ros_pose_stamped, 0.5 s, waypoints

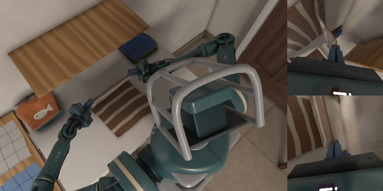R 476 -118 961, 72 38 -58, 63 -1 78, 3. L 477 135 959, 47 -79 -40, 64 -1 77, 3. Base. Camera 2 221 1891, 32 -29 -90, -66 -75 1
right_pose: {position: {x: 0.4761, y: -0.1180, z: 0.9613}, orientation: {x: 0.570, y: 0.681, z: 0.426, w: 0.172}}
right_gripper: {position: 0.0028}
left_pose: {position: {x: 0.4771, y: 0.1350, z: 0.9587}, orientation: {x: 0.709, y: 0.442, z: -0.012, w: 0.549}}
left_gripper: {position: 0.0027}
base: {forward: 0.0000, left: 0.0000, turn_left: 0.000}

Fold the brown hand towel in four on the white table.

right_pose: {position: {x: 0.4322, y: -0.1220, z: 0.9264}, orientation: {x: 0.553, y: 0.688, z: 0.437, w: 0.174}}
right_gripper: {position: 0.0000}
left_pose: {position: {x: 0.4332, y: 0.1313, z: 0.9247}, orientation: {x: 0.705, y: 0.443, z: 0.004, w: 0.554}}
left_gripper: {position: 0.0000}
base: {forward: 0.0000, left: 0.0002, turn_left: 0.000}
